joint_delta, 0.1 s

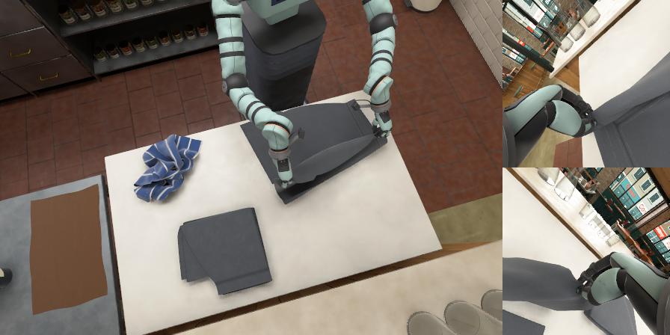R joints 49 25 0 75 40 -98 52, 651 -324 1006, 7 -1 -100, 96 -28 7, 0, tips 12 36 102, 19 47 105, 3 49 105. L joints 58 15 -36 69 42 -95 82, 628 77 939, 2 1 -100, -98 -17 -2, 0, tips 13 -35 103, 19 -48 105, 4 -47 105. Torso joints 305. Base. Camera 829 -497 1943, -27 9 -96, 43 90 -4

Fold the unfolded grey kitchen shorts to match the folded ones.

R461505501562505512487500t505526486i497482491m501489495 L475516488552474508505500t503473485i498520490m500509496 B500500500
